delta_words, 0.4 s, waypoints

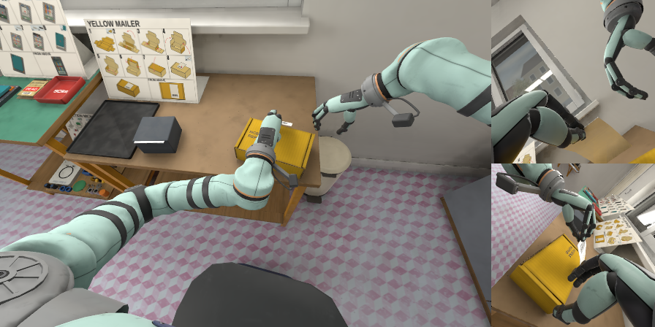R 191 377 324, 0 100 0, -92 0 38, 40, tips 12 13 105, 18 66 106, 3 66 106. L 62 362 338, 29 57 77, -7 81 -58, 0, tips 12 -32 105, 16 -39 104, 4 -41 105. Base. Head 14 45. Camera 1243, -5 86 51, 100 6 0

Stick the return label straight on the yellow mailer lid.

R right 0 tipaway 0 close 1t500500500m500500499 L left 1 down 1 away 1 tipaway 0t504483493i501510495m500504498 B500500500 E499500
